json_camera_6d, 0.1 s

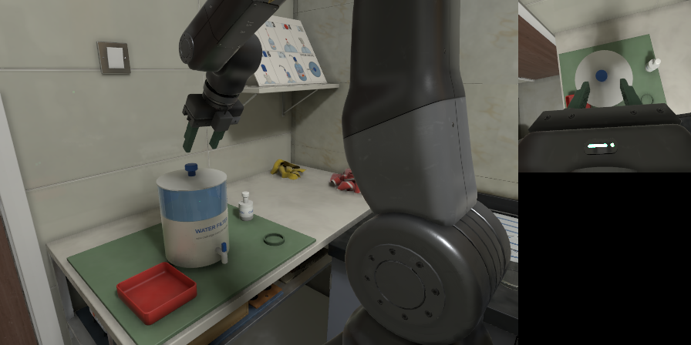R -129 -63 692, -39 66 64, 76 -16 63, 56. Camera 439, -1 -95 -30
{"arm": {"position": [-0.129, -0.063, 0.692], "rotation": [-0.520, -0.731, 0.442, 0.759, -0.159, 0.631], "gripper": 0.056}}

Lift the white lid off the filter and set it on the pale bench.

{"arm": {"position": [-0.146, -0.063, 0.695], "rotation": [-0.555, -0.723, 0.412, 0.742, -0.207, 0.637], "gripper": 0.056}}
